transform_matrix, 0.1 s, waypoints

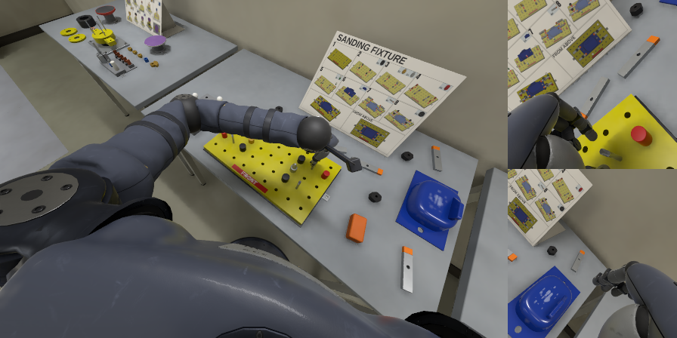R 361 -470 318, 0 0 -100, 100 -8 0, 96, tips 15 -12 123, 21 106 124, 4 106 125, -13 107 122, -28 104 102. L 467 -66 101, 0 0 -100, -90 43 0, 18, tips 15 -24 124, 15 -70 126, 6 -43 74, -10 -40 66, -21 -39 60. Base. Head 21 61. Camera 111 22 580, 45 17 -88, 36 -93 0
right matrix: 0.081 0.997 0.002 0.361 0.997 -0.081 0.002 -0.470 0.003 0.002 -1.000 0.318; gripper: 0.096; thumb: 0.015 -0.012 0.123; index: 0.021 0.106 0.124; middle: 0.004 0.106 0.125; ring: -0.013 0.107 0.122; little: -0.028 0.104 0.102
left matrix: -0.429 -0.904 -0.001 0.467 -0.904 0.429 0.000 -0.066 0.001 0.001 -1.000 0.101; gripper: 0.018; thumb: 0.015 -0.024 0.124; index: 0.015 -0.070 0.126; middle: 0.006 -0.043 0.074; ring: -0.010 -0.040 0.066; little: -0.021 -0.039 0.060
base: 0.000 0.000 0.000
head: 0.364 1.068

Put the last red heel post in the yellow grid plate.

right matrix: 0.077 0.997 0.008 0.361 0.997 -0.077 -0.009 -0.469 -0.008 0.009 -1.000 0.318
left matrix: -0.396 -0.918 -0.003 0.472 -0.918 0.396 0.001 -0.037 0.000 0.003 -1.000 0.103; index: 0.015 -0.069 0.126; middle: 0.006 -0.044 0.074; little: -0.021 -0.039 0.059
